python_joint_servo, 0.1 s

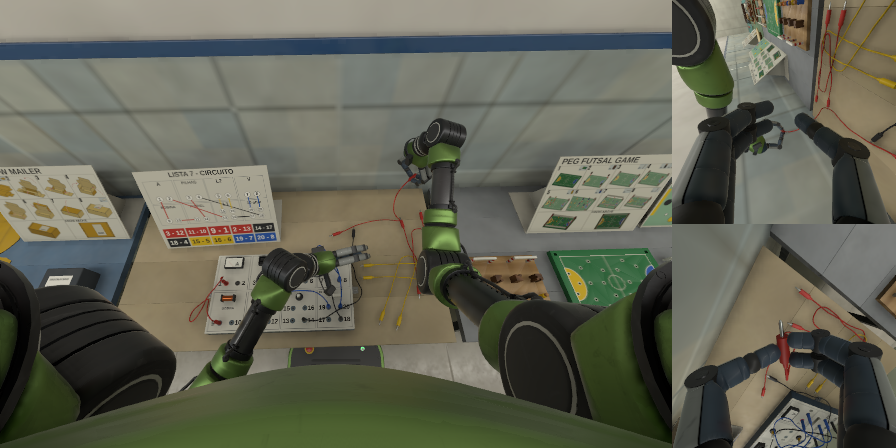R joints 6 25 88 21 -86 136, 645 -261 200, -4 -13 -99, -76 -64 12, 6, tips 0 -12 129, 12 11 130, -12 11 130. L joints -30 -24 131 13 -73 -50, 356 -67 238, 32 -90 -28, 18 35 -92, 23, tips 0 21 146, 12 -20 147, -12 -19 147. Torso joints 716. Base. Head 0 62. Camera 96 0 905, 47 0 -88, 0 -100 0
right.servo_j([0.108, 0.432, 1.527, 0.368, -1.497, 2.366])
right.gripper.move(0.006)
right.move_thumb(0.000, -0.012, 0.129)
right.move_index(0.012, 0.011, 0.130)
right.move_middle(-0.012, 0.011, 0.130)
left.servo_j([-0.527, -0.419, 2.285, 0.234, -1.275, -0.867])
left.gripper.move(0.023)
left.move_thumb(0.000, 0.021, 0.146)
left.move_index(0.012, -0.020, 0.147)
left.move_middle(-0.012, -0.019, 0.147)
torso.move(0.716)
base.move(0.000, 0.000, 0.000)
head.move(0.000, 1.082)

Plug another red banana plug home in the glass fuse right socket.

right.servo_j([-0.080, 0.467, 1.489, 0.247, -1.647, 2.426])
right.gripper.move(0.000)
right.move_thumb(0.000, -0.007, 0.126)
right.move_index(0.012, 0.008, 0.129)
right.move_middle(-0.012, 0.007, 0.128)
left.servo_j([-0.459, -0.424, 2.271, 0.351, -1.225, -0.562])
left.move_thumb(0.000, 0.021, 0.145)
